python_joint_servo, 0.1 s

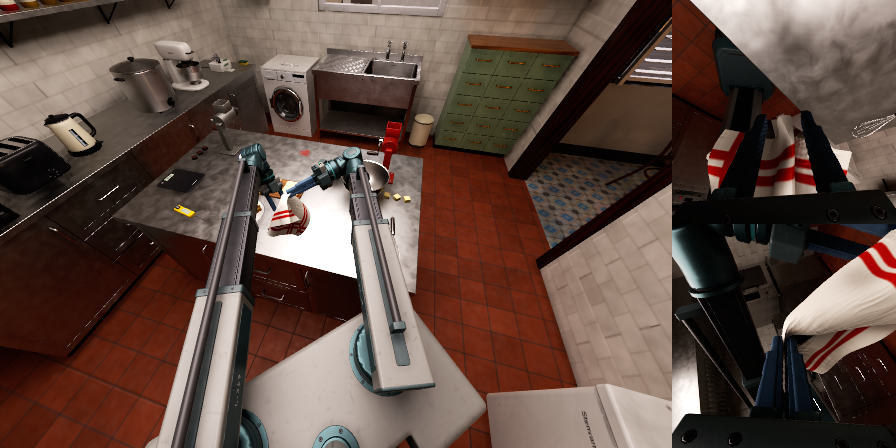R joints 25 79 81 76 -111 -166, 573 -176 378, 6 97 -23, -35 -20 -92, 2. L joints -23 180 181 18 -112 -140, 646 -151 224, -46 -12 -88, 25 -97 0, 37. Torso joints 845. Camera 28 -39 890, 54 -31 -78, -49 -87 0
right.servo_j([0.436, 0.079, 0.081, 1.319, -1.935, -2.895])
right.gripper.move(0.002)
left.servo_j([-0.394, 0.180, 0.181, 0.313, -1.955, -2.438])
left.gripper.move(0.037)
torso.move(0.845)

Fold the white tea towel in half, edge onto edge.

right.gripper.move(0.004)
left.servo_j([-0.397, 0.176, 0.177, 0.322, -1.952, -2.418])
